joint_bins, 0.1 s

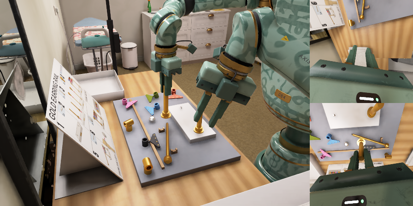R joints 85 35 -90 96 -129 104 -160, 478 -161 1037, 0 1 -100, -14 99 1, 16. L joints 65 27 -60 110 97 -124 -8, 482 90 1085, 32 -11 -94, -83 45 -34, 27. Torso joints 425. Base. Camera 732 465 1387, -28 -81 -51, -94 34 -2

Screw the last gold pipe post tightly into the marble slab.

126 143 128 143 127 127 128 20 128 128 128 128 128 128 128 62 128 128 128 128
